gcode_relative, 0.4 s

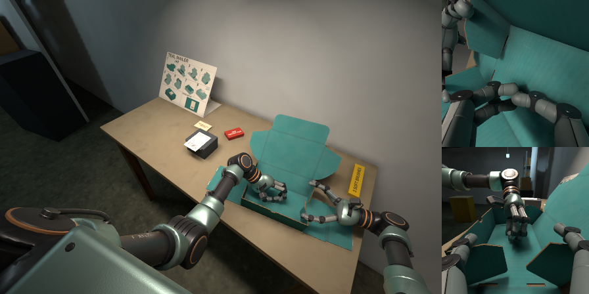R 557 -106 88, 1 100 -8, 100 0 7, 126, tips 0 -66 147, 12 64 147, -12 93 135. L 560 -18 22, 9 -76 -64, -37 57 -73, 0, tips 0 4 128, 12 -4 131, -12 -4 130. Base. Camera 120 36 693, 63 30 -71, 43 -90 0

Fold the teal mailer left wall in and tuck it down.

T1 M100 (middle) 0.0 0.7 -1.2
